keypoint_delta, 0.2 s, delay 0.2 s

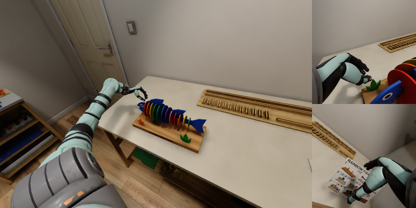R 495 157 40, 0 100 0, 70 0 71, 81, tips 13 -11 103, 18 88 105, 3 89 106. L -124 443 592, 54 80 -25, -48 5 -88, 11, tips 12 -27 105, 18 -51 106, 3 -52 106. Base. Head 45 33. Camera 1335, -8 64 76, 99 12 0

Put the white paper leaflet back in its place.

R500500500500500500500500500t500500499i500501500m500499500 L512467495489503483506502517t500511500i500489500m500490500 B500500500 E500500
